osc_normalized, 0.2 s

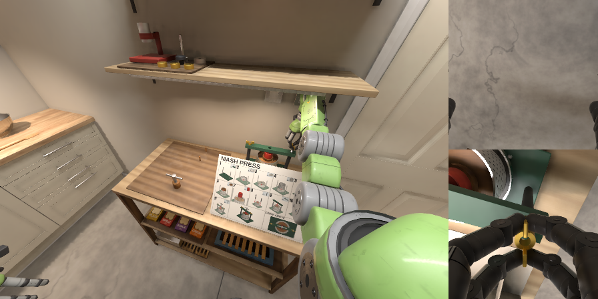R 572 -578 1085, -2 6 -100, -34 -94 -5, 0, tips 19 -4 146, 18 9 146, -18 7 146, -18 -6 146. L 421 538 957, 27 6 -96, -49 -85 -19, 126, tips 18 74 147, 18 -74 147, -18 -74 147, -18 74 147. Base. Head -20 39. Camera 114 -30 1562, 73 -26 -63, -34 -94 0

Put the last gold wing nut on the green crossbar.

[-0.002, -0.006, -0.013, 0.000, 0.000, 0.000, 1.00, 0.000, 0.000, 0.000, 0.000, 0.000, 0.000, 0.000, 0.000, 0.000, 0.000, 0.000, 0.000, 0.000, 0.000, 0.000, 0.000, 0.000, 0.000, -1.00, 0.000, 0.000, 0.000, 0.000, 0.000, 0.000, 0.000, 0.000, 0.000, 0.000, 0.000, 0.000, 0.000, 0.000, 0.000, 0.000, 0.000]
